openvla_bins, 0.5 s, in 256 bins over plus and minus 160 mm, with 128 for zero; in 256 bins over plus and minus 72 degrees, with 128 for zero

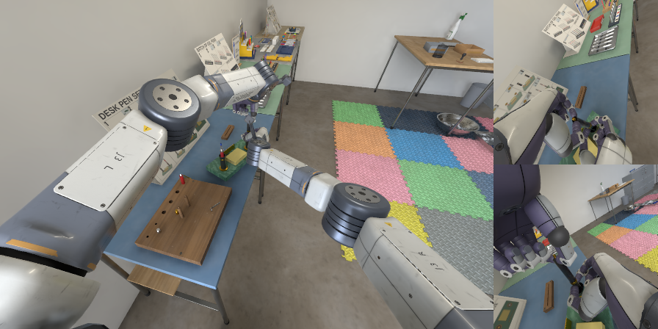R 3 -127 822, -56 -17 81, 78 -43 45, 0, tips 18 35 107, 19 55 108, 7 45 62, -10 43 56, -22 42 51. L 5 -171 770, -2 72 69, 46 62 -63, 2, tips 17 -34 105, 19 -57 107, 6 -44 73, -10 -40 65, -21 -39 59. Head 12 44. Camera 1348, 0 -72 -69

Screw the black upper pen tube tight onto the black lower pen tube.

128 128 128 128 128 128 0 128 128 128 128 128 128 128 128 128 128 128 128 128 128 128 129 127 129 127 186 184 0 128 124 127 129 133 125 128 128 125 128 128 125 129 128 126 128 128
